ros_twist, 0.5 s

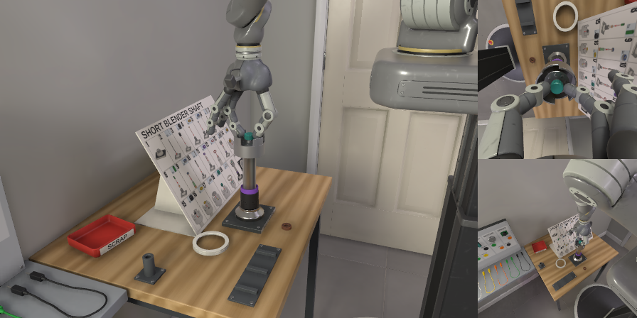R 443 29 1035, 0 0 -100, 99 -17 0, 23, tips 0 -25 176, 30 95 176, 0 21 178, -30 104 173. Base. Camera 142 885 1326, 33 -86 -38, -94 -35 -1

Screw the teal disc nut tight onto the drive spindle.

twist: {linear: {x: 0.001, y: -0.001, z: 0.019}, angular: {x: 0.00, y: 0.00, z: 0.17}}
gripper: {position: 0.023}
thumb: {thumb_x: 0.000, thumb_y: 0.000, thumb_z: 0.000}
index: {index_x: 0.000, index_y: 0.009, index_z: -0.004}
middle: {middle_x: 0.000, middle_y: 0.000, middle_z: 0.000}
ring: {ring_x: 0.000, ring_y: 0.002, ring_z: -0.001}
cmd_vel: {linear: {x: 0.000, y: 0.000}, angular: {z: 0.000}}
